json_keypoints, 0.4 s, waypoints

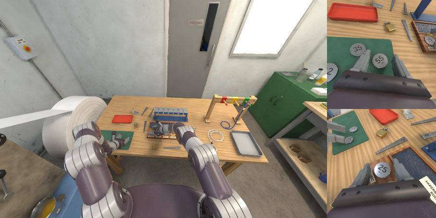R 602 129 891, 28 76 -58, 94 -34 1, 64. L 519 355 892, 79 -15 -60, -20 -98 0, 62. Base. Camera 27 5 1706, 73 3 -69, 4 -100 0
{"right": {"points": [568.4, 37.6, 961.0, 562.3, 143.5, 890.9, 641.4, 115.0, 891.4]}, "left": {"points": [424.2, 373.2, 963.4, 510.7, 314.3, 891.7, 526.8, 394.8, 892.0]}, "base": [0.0, 0.0, 0.000]}

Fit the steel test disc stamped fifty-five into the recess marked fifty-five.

{"right": {"points": [562.7, 20.2, 1000.5, 555.4, 125.4, 929.4, 634.7, 97.6, 929.8]}, "left": {"points": [428.5, 371.2, 945.2, 514.8, 312.4, 873.2, 531.0, 392.9, 873.7]}, "base": [-0.1, -0.1, 0.000]}
